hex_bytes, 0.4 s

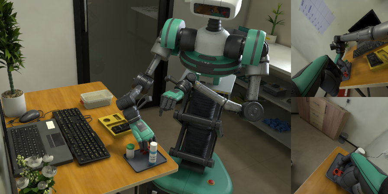R 55 737 977, 16 98 14, 60 1 -80, 16, tips 15 29 124, 24 60 125, 6 61 125, -10 40 65, -21 39 59. L 107 645 1108, -32 85 -41, 53 53 66, 0, tips 21 -44 80, 17 -47 124, 6 -44 74, -10 -41 66, -22 -38 60. Base. Camera 760, 2 45 89, 100 -5 0

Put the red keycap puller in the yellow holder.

82D7DE7437F880282AFFC80681B7FA7FB7E07F78027DB7F68017FF7CF80A8077DC800800800800800800FFF800800800800800800800800800800800800800800800800800800
